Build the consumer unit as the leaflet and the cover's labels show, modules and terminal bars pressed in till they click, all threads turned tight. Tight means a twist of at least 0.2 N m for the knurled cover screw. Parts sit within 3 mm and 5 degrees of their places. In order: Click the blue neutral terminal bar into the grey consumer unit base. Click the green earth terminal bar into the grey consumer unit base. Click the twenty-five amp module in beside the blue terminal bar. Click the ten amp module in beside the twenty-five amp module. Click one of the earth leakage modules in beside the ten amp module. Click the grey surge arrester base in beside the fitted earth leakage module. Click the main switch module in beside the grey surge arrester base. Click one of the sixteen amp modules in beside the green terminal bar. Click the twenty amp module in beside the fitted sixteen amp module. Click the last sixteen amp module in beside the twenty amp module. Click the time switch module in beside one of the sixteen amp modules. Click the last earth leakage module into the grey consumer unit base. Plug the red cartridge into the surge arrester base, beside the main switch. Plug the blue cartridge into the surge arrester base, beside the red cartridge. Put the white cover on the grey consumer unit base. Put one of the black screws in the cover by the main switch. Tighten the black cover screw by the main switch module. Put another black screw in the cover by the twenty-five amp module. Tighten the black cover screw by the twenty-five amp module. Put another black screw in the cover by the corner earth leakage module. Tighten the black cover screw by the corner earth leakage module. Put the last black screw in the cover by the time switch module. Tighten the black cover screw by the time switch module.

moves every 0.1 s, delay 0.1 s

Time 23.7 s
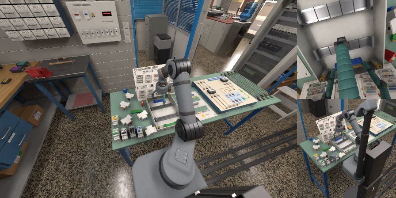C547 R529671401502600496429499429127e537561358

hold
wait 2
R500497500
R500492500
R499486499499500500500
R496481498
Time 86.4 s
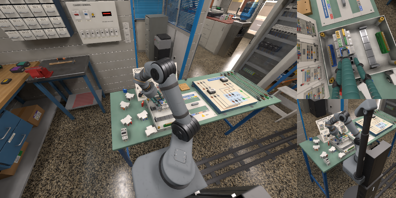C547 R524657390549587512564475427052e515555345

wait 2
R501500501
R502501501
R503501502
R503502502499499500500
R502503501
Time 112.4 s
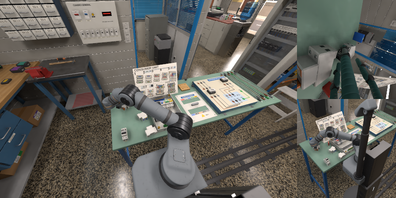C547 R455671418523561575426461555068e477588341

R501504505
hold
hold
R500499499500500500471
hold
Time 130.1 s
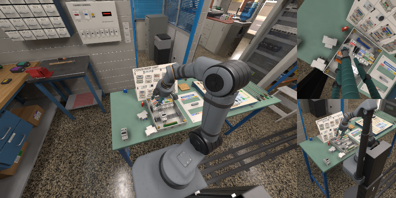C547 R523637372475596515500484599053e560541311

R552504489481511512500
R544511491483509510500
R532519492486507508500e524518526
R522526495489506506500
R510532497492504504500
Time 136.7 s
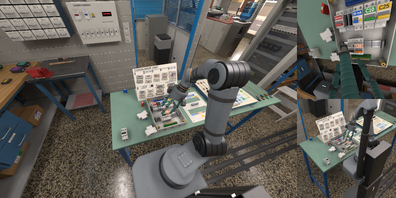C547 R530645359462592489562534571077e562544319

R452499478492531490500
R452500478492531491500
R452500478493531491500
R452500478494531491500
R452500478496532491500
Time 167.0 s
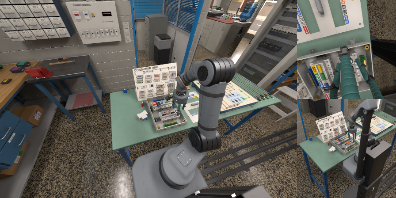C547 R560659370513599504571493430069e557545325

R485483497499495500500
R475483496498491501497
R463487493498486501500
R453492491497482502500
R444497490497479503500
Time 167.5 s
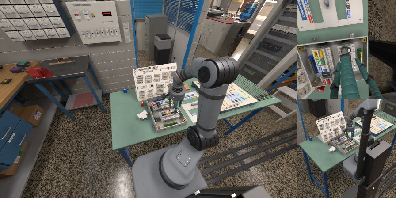C547 R547651368511599504582493443066e552542320

R438499489497477503500
R436500488497476503500
R436501488497477504500
R441505489497478504500
R448509490498480504500
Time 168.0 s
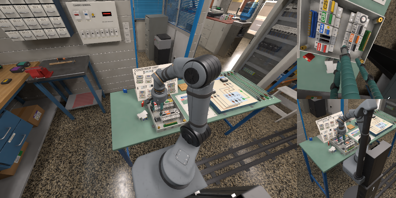C547 R518650363506600502598495479066e541542322

R458515492498483503500
R469519495499488503500
R480522498499492502500
R490521499500495502500
R497517500
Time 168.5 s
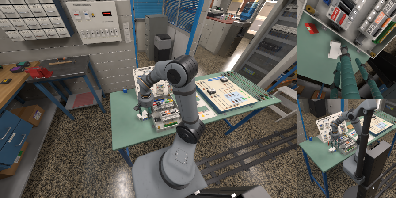C547 R497660359502600500600498507066e526546329

R500511500500500501500
R501506500
hold
R500500500
hold
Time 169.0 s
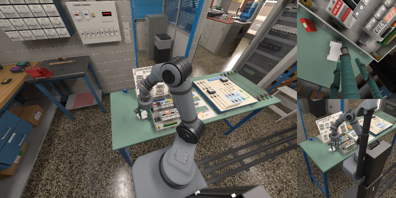C547 R496664359501600500600499508066e525547330

R500501500
R500504500e500504501
R500509499e499506502
R500514499
R499518499501499501500
R499519500
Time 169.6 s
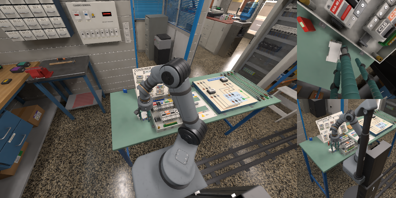C547 R496669359501600500600499508066e523551332

R500517500
R500512500
R500507500
R500503500
hold
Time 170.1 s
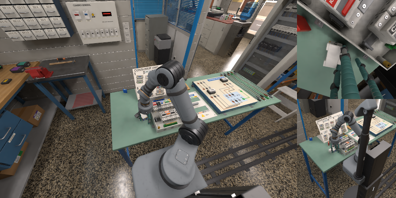C547 R496675359500600501600500509066e521553334

hold
R500500500500500500474
hold
hold
hold
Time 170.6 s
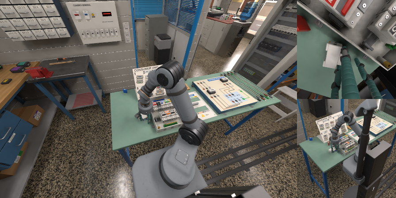C547 R496675359500600501600500509055e521553335

hold
hold
hold
hold
R500499500
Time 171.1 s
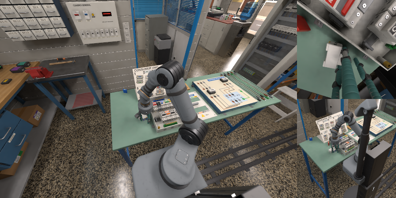C547 R496675359500600501600500509053e521553334

R500495500
R500490500
R500484500
R500481500
R500483500
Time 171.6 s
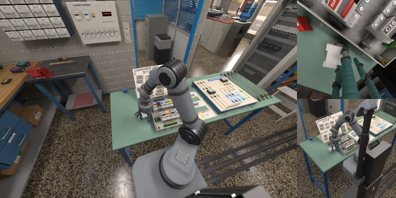C547 R496669359500600501600500509052e523550332

R500489500
R500495500
hold
hold
R499496500499503501500
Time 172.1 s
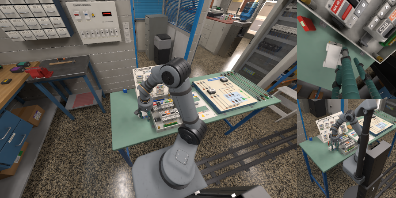C547 R496667359500600501600500509052e525549331

R499493500499507502500
R499488501498511504500
R499484501497515506500
R498479502496521507500
R497477502494525508500
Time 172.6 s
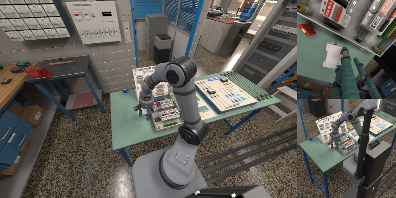C547 R495660359492600497599508485052e530546329

R497478503493528509500
R497481504492529509500
R496485504491529509500
R496490504490529509500
R496494504488529508500
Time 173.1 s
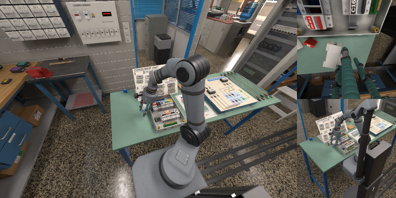C547 R493651361472596491574515435052e539545328

R496497504487528508500
R496499504486528508500
R497501503485528507500
R497502504484527506500
R497503504483526506500
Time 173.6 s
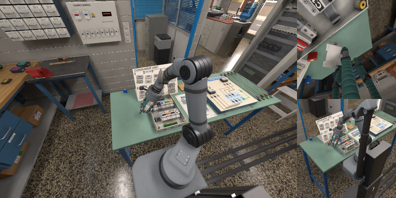C547 R492651363455588486534502406052e542546332

R496505504483524506500e507511514
R497506503483523505500e507512513
R498506503485519504500
R498505503489515503507
R498504502492510502500
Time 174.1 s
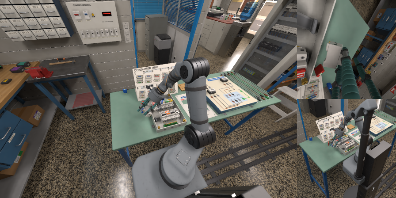C547 R490653365440578482495474404052e545552340

R500503501495506501500
R500503500498503501500
R500505500
R500510499
R501513500500500499500
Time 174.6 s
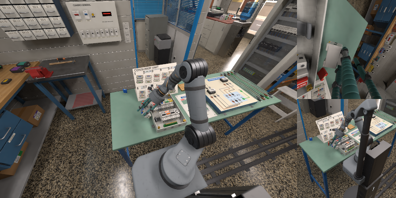C547 R490657365437575482487467406053e546555344

R503511501
R505506501500500498500
R506501502502500496500
R505497501503500492500
R504494500503500488500
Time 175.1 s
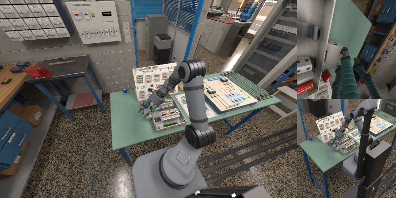C547 R492660366442580484485470406053e545554343

R504493500504500484500
R505493501505500483500
R507493502505500483500
R507494502505500483500
R507495502505500482500
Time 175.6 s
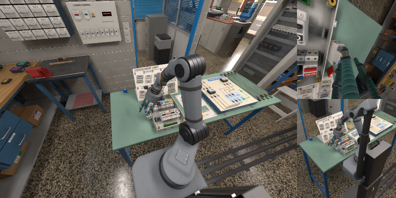C547 R494656367465593490478482404054e538547336

R507495502505500482500
R507496502505500483500
R507497502504501487500
R505498502502501491500
R502498501501500495500
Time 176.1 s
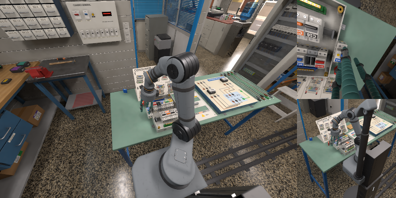C547 R497654368491600497475495403054e530544331

R499496499501500498490
R497491498
R496486498
R496486499
R498489500
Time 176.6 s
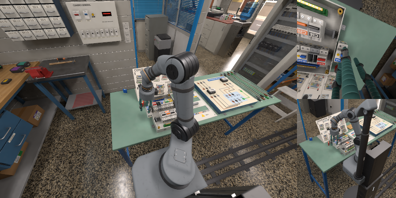C547 R496650367494600498475497403053e529543329

R500494500
hold
hold
hold
R503497498
R507495496
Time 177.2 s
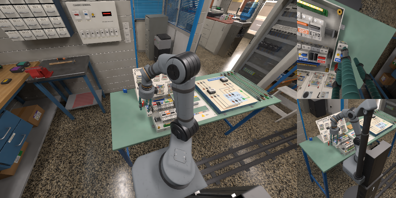C547 R496648367494600498475497403053e529542328

R514493492
R520494489
R524497487500500499500
R525501486
R523505487500499498500
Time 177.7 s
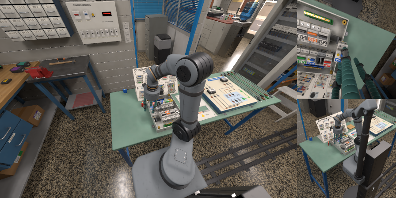C547 R505646362495600499475497403053e536540322

R521509488
R515512492
R509513495
R505511498
R502508499
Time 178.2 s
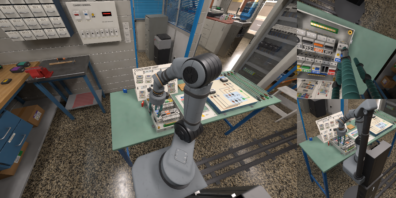C547 R514652357496600499475498403053e540540320

R500504500
hold
hold
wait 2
R501500500
R503500501
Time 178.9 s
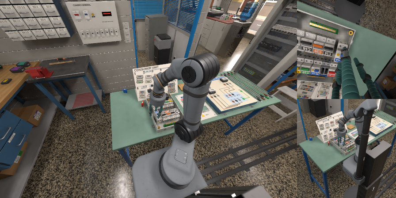C547 R514653357496600499475498403053e540540321

R505501501501501499500
R505501502
R504501502
R503502501
R502503501
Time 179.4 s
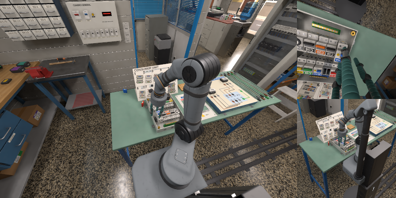C547 R516654358497600500475499403053e540540321

R501504500
R500505500
R500505500
R500505500
R500505500
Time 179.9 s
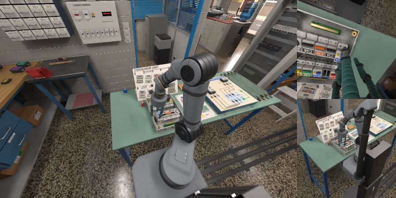C547 R516657358497600500475499403053e539540322

R500505499
R500505500
R500505500
R500505500
R500505500
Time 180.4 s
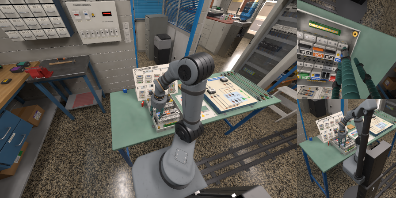C547 R516660358497600500475499403053e538541325

R500505500
R501506500
R501507500500500500500
R501508500
R501509500
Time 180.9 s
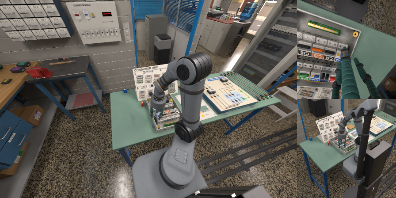C547 R516661358498600500475500403053e537542326

R501510501e501505507
R501510501
R501512500
R500500502500500500500
R500500501
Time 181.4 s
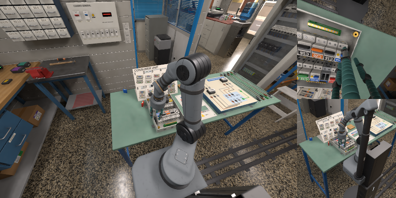C547 R516661358498600500475500403053e537542326

hold
hold
hold
hold
R501499500500501501500
R501498500
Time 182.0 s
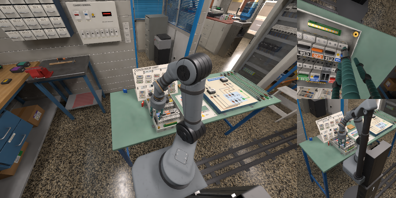C547 R516661358498600500475499403053e538542326

hold
R500498500
hold
hold
R500499500500500500500
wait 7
R500500500500500500515
hold
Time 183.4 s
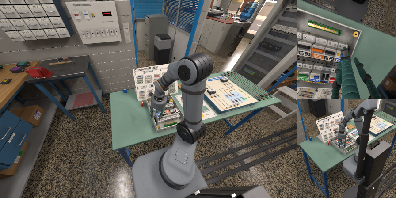C547 R516661358497600500475499403053e538542326

hold
hold
hold
hold
R500499500
R500496500
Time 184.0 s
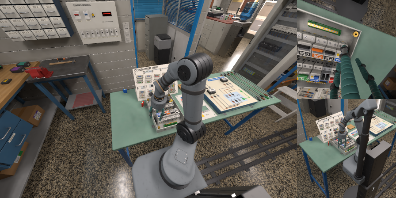C547 R516661358497600500475499403068e538542326

R500491500
R500487501500501500500
R499484504500502501500
R494483511500504502500
R489484518501507504496
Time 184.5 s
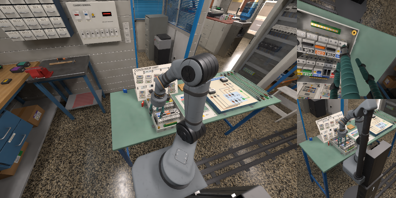C547 R516655360496600500473499404068e540541323

R482487527501511507500
R476491535501515509500
R470496543500517511500
R467502547501519512500
R468507547501519512500
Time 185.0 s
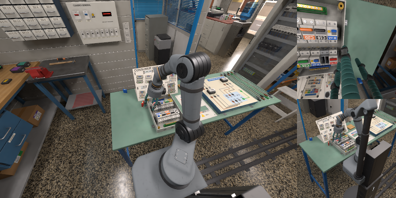C547 R504650377481598504450494414064e538543329

R471510543500517512500
R476512536500515510500
R481513528501512508500
R487511518501508506500
R493508510501505504500
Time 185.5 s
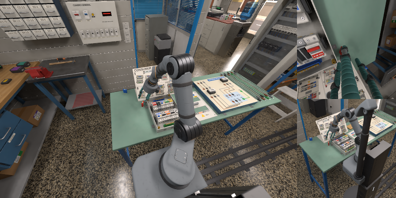C547 R490657397466594510430482431064e532551346

R498505504
R499502501
hold
hold
R499504500
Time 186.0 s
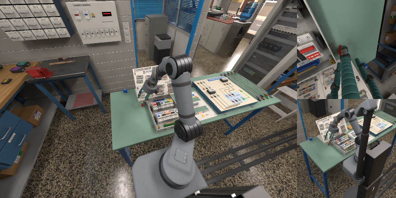C547 R490658398465593512429482432064e532552347

R498508501500501501500
R496514502
R495517503
R493518503
R493516503
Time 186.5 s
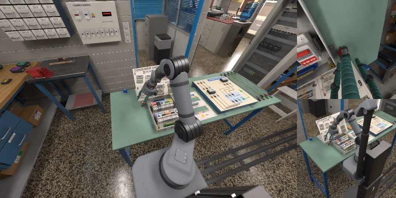C547 R487665399464593512428481433064e529556351

R496511502e498509505
R498507501e500506502
Re500503501
hold
hold
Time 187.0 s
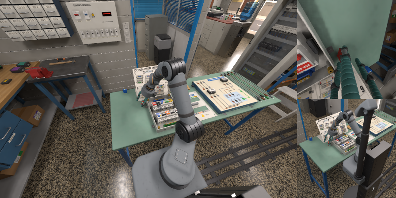C547 R486669400464593512428481433064e529558353

R500500500500501500467
hold
R500500500500500500500
hold
hold
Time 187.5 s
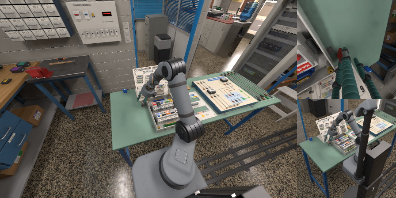C547 R486669400464593512428481433048e529558352

hold
hold
hold
R500498500
R500494500
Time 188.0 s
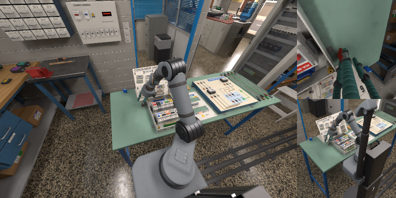C547 R486668400464593512428481433044e529558352

R500488500
R500483499
R500482499
R500486500
R500492501
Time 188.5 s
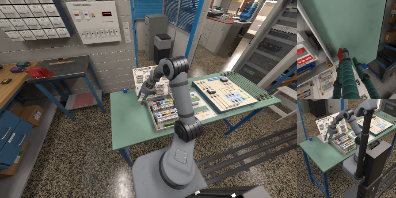C547 R486661400464593512428481433044e530554349

hold
R500499500
hold
hold
R501495499500499500500
R504489499500497500500
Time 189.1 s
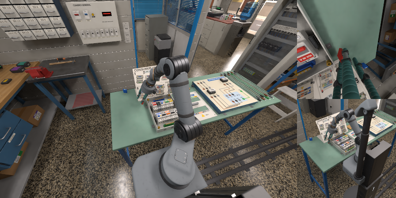C547 R486660400464593512428481433044e530553348

R507482498500494500500
R510475497500491500500
R516471494499488500500
R523469492499486500500
R531471490499483500500
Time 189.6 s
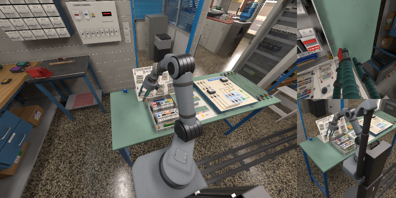C547 R492648398463593506440481423044e536549344

R536476488500481500500
R538486488500481501500
R538497488499483501500
R534507490499485501500
R527513491499488501500
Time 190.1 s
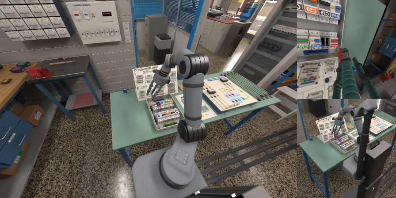C547 R511639392461592494467481408044e547549342

R519515493499491501500
R512514496500495501500
R506512499500497500500
R502510500
hold
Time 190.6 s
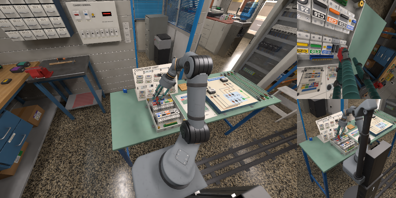C547 R518646389461591489479479404044e550552346

hold
hold
hold
R500501500
R500502500501500500500
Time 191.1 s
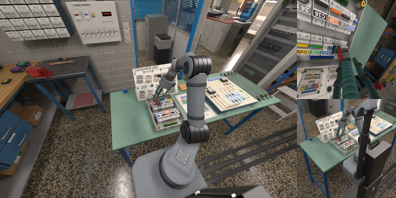C547 R518647389461592489479479404044e550552346

R500503499
R499504499501501500500
R499505500
R500505500
R500505500
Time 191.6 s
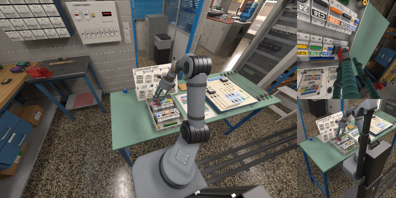C547 R518650389461592490479481404044e550552345

R500506500
R500506500
R500506500
R500505500
R500505500
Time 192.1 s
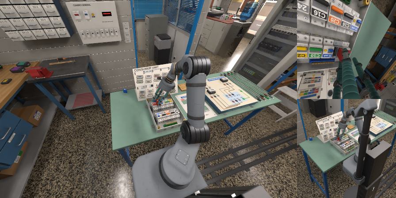C547 R518653389461592490478481404044e550553347

R500507500
R499508501
R499508501
R499509501
R499511501
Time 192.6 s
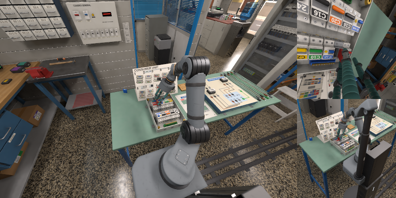C547 R518655389461592491478481404044e550554348

R499511501
R499511501e503507503
R499511501
R499510500
R499510501
